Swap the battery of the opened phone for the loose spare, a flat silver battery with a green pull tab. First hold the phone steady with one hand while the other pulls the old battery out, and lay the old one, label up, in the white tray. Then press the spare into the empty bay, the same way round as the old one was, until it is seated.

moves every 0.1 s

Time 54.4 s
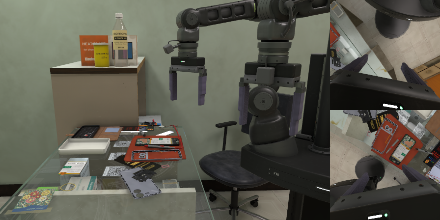C514 R516550478500600500425500566110e597475500 L559550403500600500575500433110e642476417

R501499500500500500475 L501499500
R498503502499504502500
R494508505497511506500 L501500500
R489513508496518509500
R485517510495523512500
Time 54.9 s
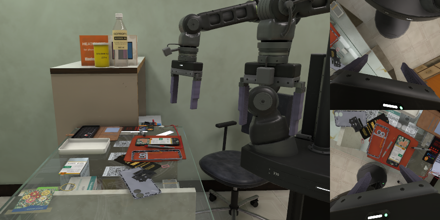C514 R512555481490599496441497580089e600476498 L559550403500600500575500433110e642476417

R482520512494527515500
R481521513493529516500
R480522514494528515500e511503481
R479525514494526514500e503501480
R479529510495520511500
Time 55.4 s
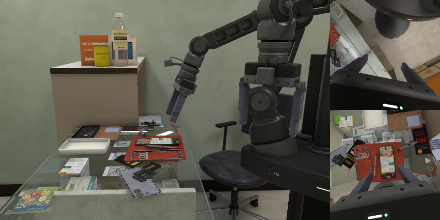C514 R500568488462592497489499599085e606477490 L559550403500600500575500433110e642476417

R480531506497512507500
R483529502499505503500
R486524500
R492515500500500501500
R498505500
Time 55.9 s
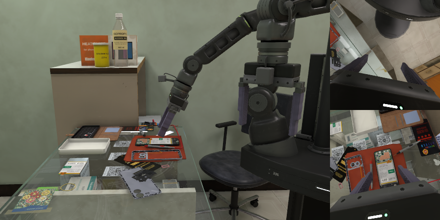C514 R492581489458591498497500600085e593474490 L558550403500600500575500433110e642476417

hold
R501499499
hold
hold
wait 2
R502498500
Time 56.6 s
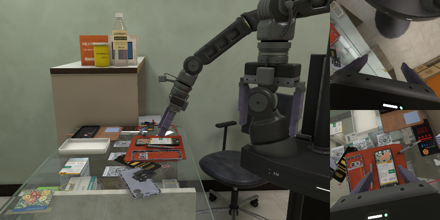C514 R492581488458591498497500600085e593474490 L559550403500600500575500433110e642476417

hold
hold
hold
R501506502500500500497
R501513503
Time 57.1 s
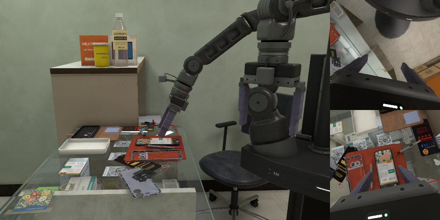C514 R492582489458591498496500600085e593474490 L559550403500600500575500433110e642476417

R502514502
R502512501
R501509501
R501507500
R501507500501500500500
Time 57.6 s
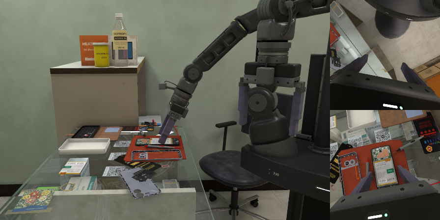C514 R493588489458591498496500600082e588474491 L559550403500600500575500433110e642476417

R501507500
hold
hold
R501500500
hold
R501500500500500500495 L500500500500499501473
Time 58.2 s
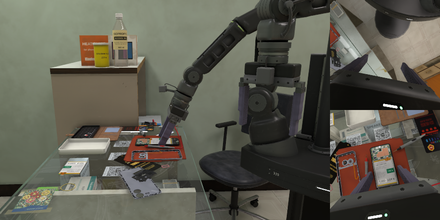C514 R493590489458591499496500600082e586474491 L559550403500600500575500434110e642476417

L497501498502493503500
R501500500500500500476 L493502496504487506500
L489503494507480509500
L486503493508475511500
L484504491508473512500
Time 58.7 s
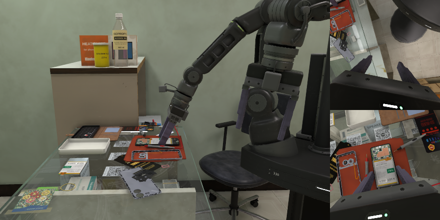C514 R493590489458591498496500600072e586474492 L552552400483598508592518464083e645476414

L484504491508474512500
Re499500503 L491502495505484508500
Re499500510 L498499499502495503500
Re499500514 L500499501500499501500
Re499501515
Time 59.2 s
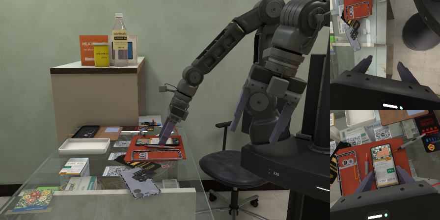C514 R493590489458591498496500600072e586474495 L549553398472596509595529485083e649475412

Re499502515
Re499502515
Re499502515
Re498502516
Re498503516
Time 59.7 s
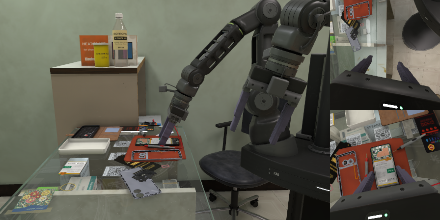C514 R493590489458591498497500600072e585475504 L549553398472596509594529484083e649475412

Re498503516
Re498504516
Re498504516
Re498505517
Re497505517
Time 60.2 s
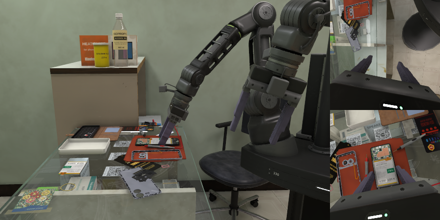C514 R493590489458591498496500600072e585477513 L549553398472596509594529484083e649475412

Re497506518
R501495500e501506516 L497501497502494503500
R501485500e509506513 L489503493506482508500
R499475494 L485503490508473512500
R496471483500501501500 L484503489509471513500
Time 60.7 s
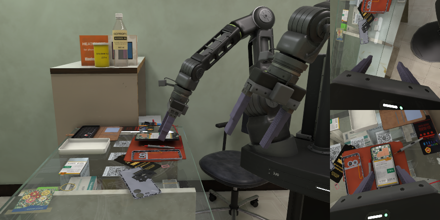C514 R492583487458591499497500600072e587480521 L543554395458590507590541515083e651475412

R492477471 L483503489511472513500
R489490461 L483504489514474513500
R488497455500500500500 L483503490518476513500
R488499454500501500500 L484503491521479512500
R488499454 L484503491522481512500
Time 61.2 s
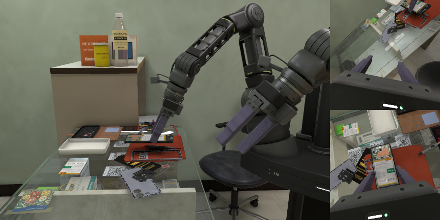C514 R486579465458591501499499600072e574478514 L533556389435575509560544566083e654476409

R488499454 L484502491523481513500
R488499455499500501500 L485501491523480513500
R488499456 L485501490523480512500
R489498457499501501500 L485501491522482512500
R489498459 L487501491520483511500
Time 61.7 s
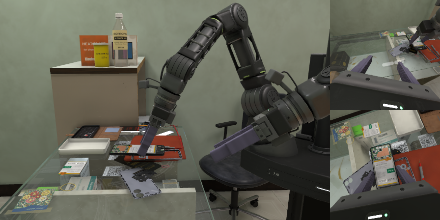C514 R479579440458591501500499600072e556480501 L524558384416554509522518596083e651478402

R490499460 L489500492518484510500
R489499459500500500500 L491499493515487509500
R488498456 L494499494511491507500
R488498455499501501500 L497498496505495503500
R489498455e483514465 L500498499501498501500
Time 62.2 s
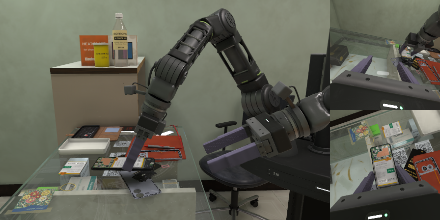C514 R473579415458591501501500600072e542486485 L520558380410543503503500600083e647479400

R489499456
R488499456500500501500
R487498456
R488499456
R490501460499501501500
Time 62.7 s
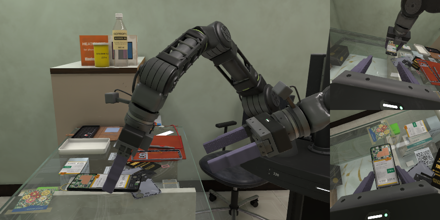C514 R466580390458591502502499600072e535498464 L521558380409542502503500600083e647479400

R492505467
R495512479
R497519491
R499519498
R501515501500500500500
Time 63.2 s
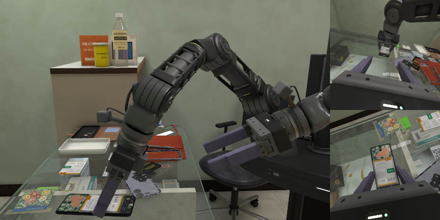C514 R464588382458591501503500600072e532506454 L521558380409542502503500600083e647479400

R501511501
R501507501 L501500501
R501503501
hold
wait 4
L501498501
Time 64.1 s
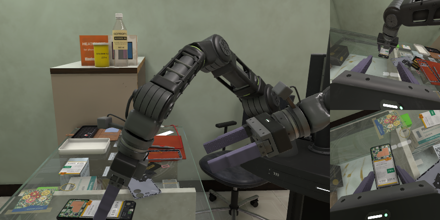C514 R464591382458591501503500600072e532507453 L521558380409542502503500600083e647479400

hold
hold
R501501501500500500513
hold
hold
hold
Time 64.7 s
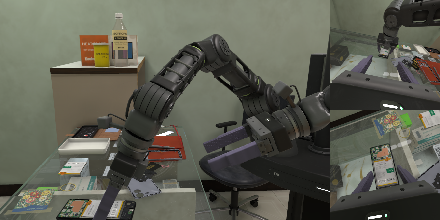C514 R464591382458591501503500600078e532507453 L521558381409542502503500600083e647479400

hold
hold
hold
R501493500
R501482500500500500507
R500474500499493501500
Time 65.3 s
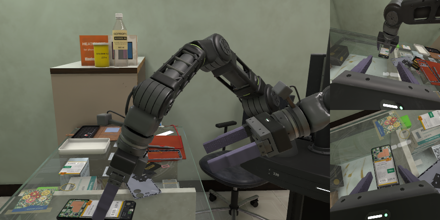C514 R464588382458591501503500600085e533506454 L521558380409542502503500600083e647479400

R500474500499484501500 L502499501
R499482499498476502500
R498493498498470503500e493489531
R499498498497467503500 L493503501
R499499498497467503500 L483509502
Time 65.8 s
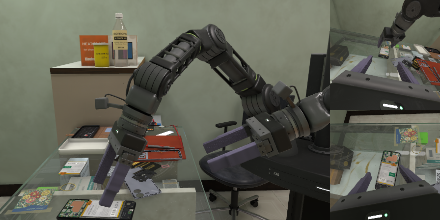C514 R463580381458589481462502593092e531499468 L521558380409542502503500600083e646479400

R500499498497467503500 L474514502
R501499498497467502500 L467517502
R501499499497467502500 L463519502
R502500499498466503500 L462520502
R502498499497467503500 L462520502
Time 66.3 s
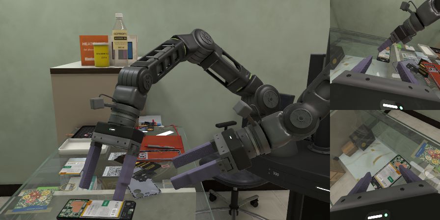C514 R463580380478585452411503546092e523503482 L501569381410543503503500600083e625486399

R502499500497468503500 L462520502
R502499500498473503500 L463519502
R503499500498479502500e486524503 L464519502e466527504
R503499500499487501500 L469516501e472525503
L476512501e479521501
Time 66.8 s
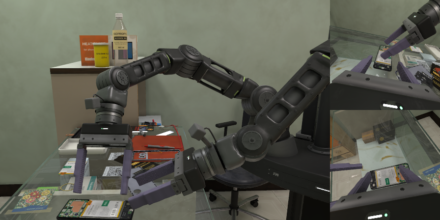C514 R463580380498582443400500503092e515515486 L480580382410543503503500600083e606499400

L487506500e488513500
L497501500e495505500
Le498501500
hold
hold
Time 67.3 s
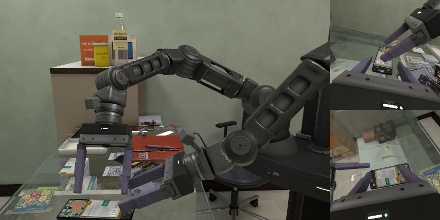C514 R463580380498582443400500503092e515515486 L476582382409542502503500600083e603502400

hold
hold
L502498499
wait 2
L492502501500500500503
L481505501
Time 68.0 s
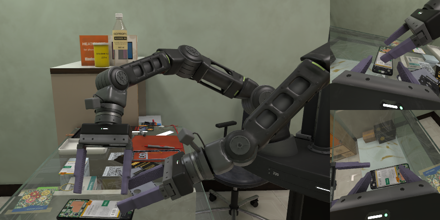C514 R463580380498582443400500503092e515515486 L475582382409542502503500600083e602503400

L477508501501501500500
L479507502
L487507501
R502499500499500500497 L493507501
R502504500499500500497 L497508500
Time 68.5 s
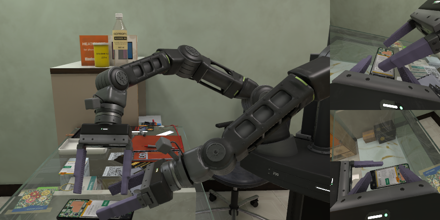C514 R463580380499582443400500503092e515515486 L465587382410543504504499600086e596513398

R502510500 L499508500499500501472
R501513500 L500506500
R502513500 L501501501500500500500
R502510500
R502506500500501501500
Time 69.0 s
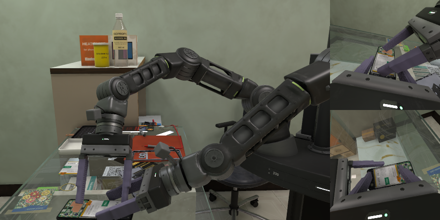C514 R464587380499582442400500503089e514517487 L464589382409542503504500600072e595515398

R501504500
R501504500500500500500
R502505500 L501503501
R501504500 L501505501
R501504500
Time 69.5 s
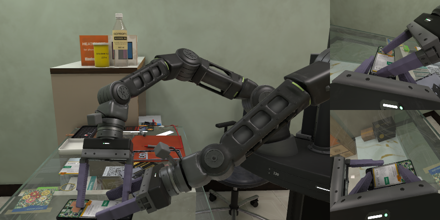C514 R464589380498582442400500503089e514518487 L464589382409542503504500600072e595515398

hold
hold
R501503500501500501477
hold
hold
hold
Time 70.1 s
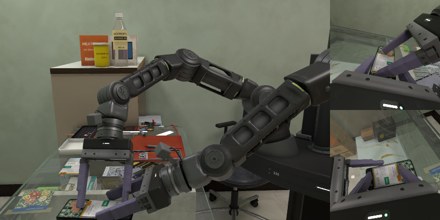C514 R464589380498582442400500503088e514518486 L464589382409541503504500600072e595515398

hold
hold
R500502500
R500499500
R501498500
R502497500
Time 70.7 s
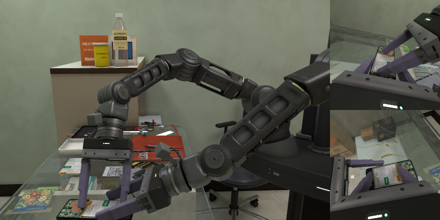C514 R464589380498582443400500503081e514518486 L464589382409541503504500600072e595515398

R503496500
R504497500
hold
R504497500
R501497500
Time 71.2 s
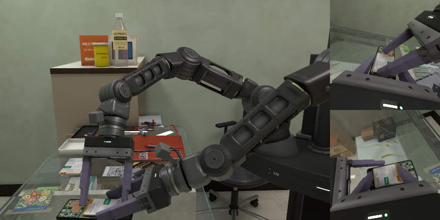C514 R464588380498582443400499503081e514517487 L464589382409541503504500600072e595515398

R500496500
R500496500
R501496500
R501494500
R501492500
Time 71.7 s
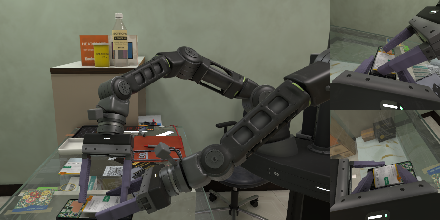C514 R464586380498582443400499503081e515516487 L464589382409541503504500600072e595515398

R501486500 L502504501
R500479500 L502502501
R498474507500501500500 L502500501500500499513
R494472519500502500500
R489477532500503500500
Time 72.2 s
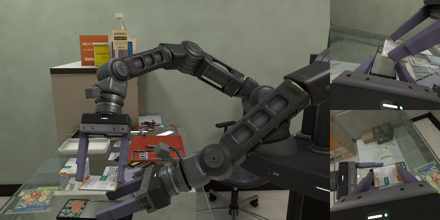C514 R461574385496582443400499506081e517512489 L464589382409542503504500600072e595515398

R486488543500503500500e504495527
R484496549499504499500
R482499551500504499500 L501500499
R483499550500504500500
R483498550500505500500
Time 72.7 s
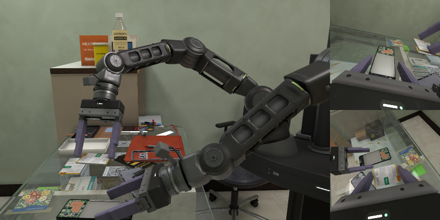C514 R451572412492582443401500514081e521508504 L464589382409542503504500600085e595515398

R483498550500505500500 L506497499
R483498550501504500500 L513490499
R483498550501504500500 L523481499
R483498551500504500500 L532476498
R483498551500505501500 L538476495
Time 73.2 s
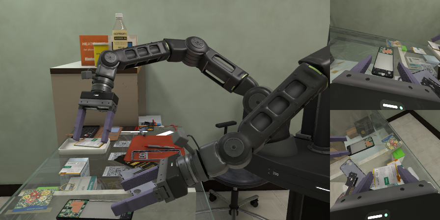C514 R440571441487582444402500522081e524507515 L475581381409542503503500600085e601505398

R483498550500505500500e502508515 L542477493
R483498550500505500500e499511513 L545478490
R483498550500504500500e498511511 L546479490e535474497
R484501546500504501500e496512510 L546480490
R486508540500504500500 L546479490
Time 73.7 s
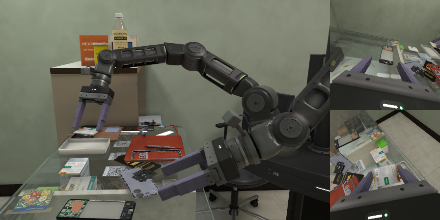C514 R430572467483581445405500530081e525512522 L499570376409542503503500600085e621489397

R491515528501503500500 L545480489
R497520512 L542482490
R500517502 L535485492
R501507500 L527488494
L518492496
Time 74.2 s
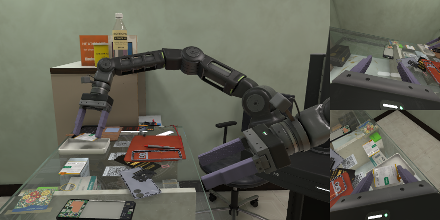C514 R427580472482582446405500532081e523517524 L518562372409542503503500600085e641481396

hold
L502499500
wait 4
R502498500 L502499500
hold
R502498500
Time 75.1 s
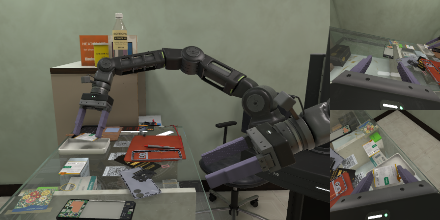C514 R428579472482582446405500532081e523517524 L519561372409542503504500600085e642481396

hold
hold
R501507500
R500516500
R499517500499501501500
R500514500
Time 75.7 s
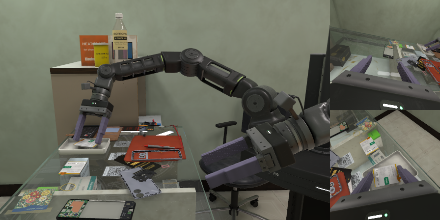C514 R427586472481581445405500532081e523519525 L519561372410542503504500600085e642481396

R502510500
R502507501
R501503501
R501500500500500500510
R501500500500500500508
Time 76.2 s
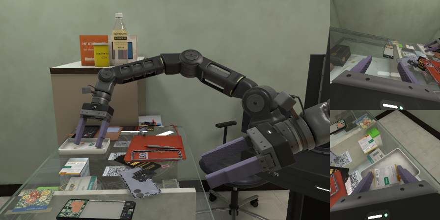C514 R427589472481581445405500533081e522520526 L519561372409542503504500600085e642481396

hold
hold
hold
hold
R502498500
